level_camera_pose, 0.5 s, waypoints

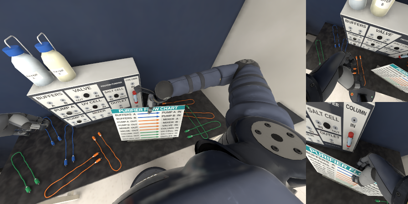R -22 488 331, -23 93 -27, -7 26 96, 18, tips 15 30 124, 21 63 125, 4 63 125, -12 61 122, -27 65 109. L -398 362 176, 66 74 13, 69 -52 -51, 21, tips 17 -21 107, 17 -71 108, 6 -43 74, -10 -40 66, -21 -39 60. Base. Head -28 51. Camera 764, 0 78 62, 100 0 0
R494622333477593473493526596018t500500500i500500500m500500500r500500500l500500500 L401591294566574513569448449021t500500500i500500500m500500500r500500500l500500500 B500500500 E500500

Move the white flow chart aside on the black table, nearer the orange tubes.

R495623333477593473493526596002t500508500i500492500m500491500r500491500l500489500 E501500
